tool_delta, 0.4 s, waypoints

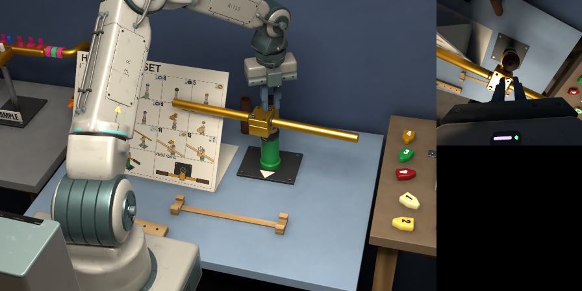R 71 853 1205, 0 100 1, 99 0 17, 17. Base. Camera 1860, -4 63 78, 100 6 0

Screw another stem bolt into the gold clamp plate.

R500500500501499389500 B500500500
